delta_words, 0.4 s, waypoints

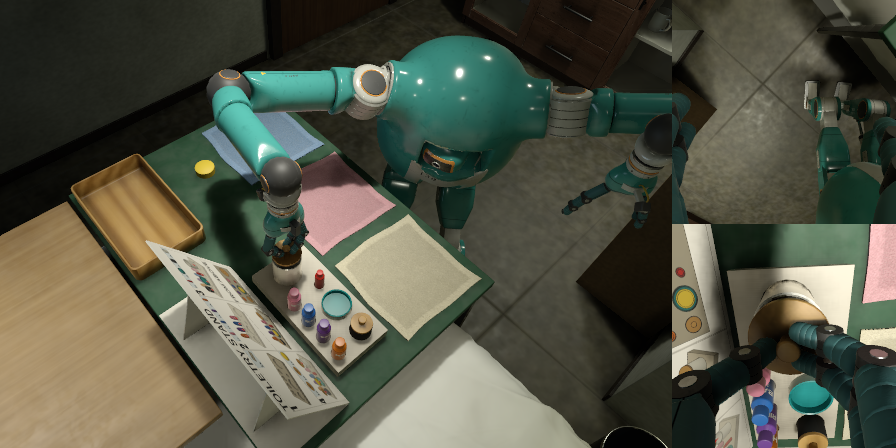R -64 919 590, -1 100 0, 74 1 67, 8, tips 0 -13 145, 12 12 146, -12 12 147. L 614 835 645, 0 100 0, -99 0 13, 126, tips 0 75 145, 12 -74 147, -12 -74 147. Base. Camera 1057, 4 81 58, 100 -5 0

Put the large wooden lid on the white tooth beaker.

R down 4 tipaway 0 close 8t500505498i500497499m500496499 L right 0 B500500500
